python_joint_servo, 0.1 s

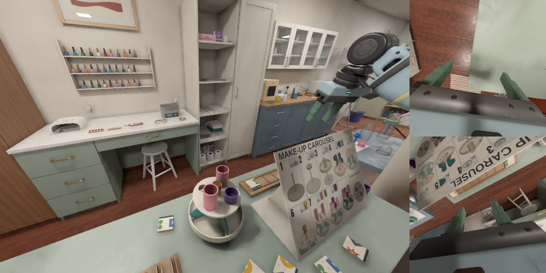R joints 157 72 -94 75 90 -106 15, 496 -582 318, 29 -3 -96, 22 97 4, 58. L joints 140 91 -89 127 -77 107 -142, 344 428 169, 1 0 -100, 0 -100 0, 110. Torso joints 360. Base. Camera 216 -34 473, 83 -33 -44, -37 -93 0
right.servo_j([2.743, 1.260, -1.635, 1.304, 1.575, -1.857, 0.264])
right.gripper.move(0.058)
left.servo_j([2.452, 1.586, -1.547, 2.219, -1.350, 1.866, -2.477])
left.gripper.move(0.110)
torso.move(0.360)
base.move(0.000, 0.000, 0.000)

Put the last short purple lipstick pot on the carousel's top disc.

right.servo_j([2.732, 1.325, -1.563, 1.208, 1.494, -1.861, -0.075])
left.servo_j([2.451, 1.585, -1.549, 2.220, -1.352, 1.864, -2.477])
